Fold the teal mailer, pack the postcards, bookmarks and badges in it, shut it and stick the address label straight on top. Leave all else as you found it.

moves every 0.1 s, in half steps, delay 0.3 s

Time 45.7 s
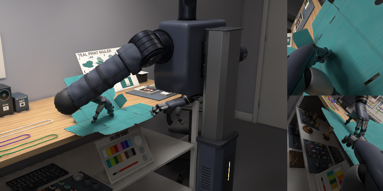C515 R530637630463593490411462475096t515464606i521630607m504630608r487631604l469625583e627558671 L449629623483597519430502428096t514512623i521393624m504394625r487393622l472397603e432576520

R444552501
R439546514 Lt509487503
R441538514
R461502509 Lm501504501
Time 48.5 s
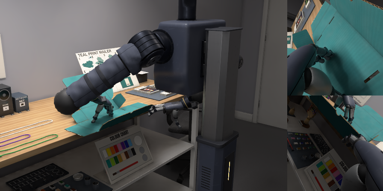C515 R526639627460591506409459512096t515464606i521630607m504630608r487631604l469627581e622569670 L448629623482597519431502427096t516510623i521394624m505394625r487393622l472397603e432576520

R461492543496488482500 Lm500501500
R475484554493460475500 Lt506494502
R483478557494448473500 Li503501500
R486478548497452476500 Lt506495502
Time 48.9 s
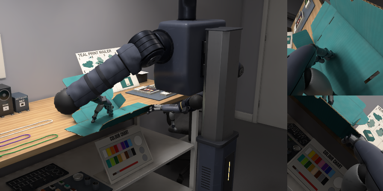C515 R521641635460590517417457536096t515464606i521630607m504630608r487631604l469625583e619577665 L448629623482597519431501427096t516512623i521395624m505394625r487393622l472397603e432576520

R487482540497456478500
R487484536497460480500 Lm500500501
R484484532498464484500m500502499
R484486528498466486500
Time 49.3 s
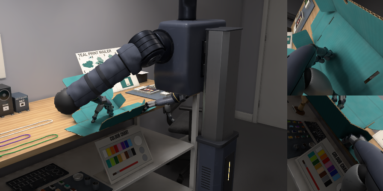C515 R518638645474597504404474509096t515464606i521630607m504629609r487631604l469625583e616562677 L449629623482597519431501427096t515512623i521394624m504395625r487393622l472397603e432576520

R483488526498468486500m500503499e452450537
R481488525498470486500 Lt505495501i503503501
R479488523498470486500 Li502505501m501499500
R472486518498468486500 Li502506502
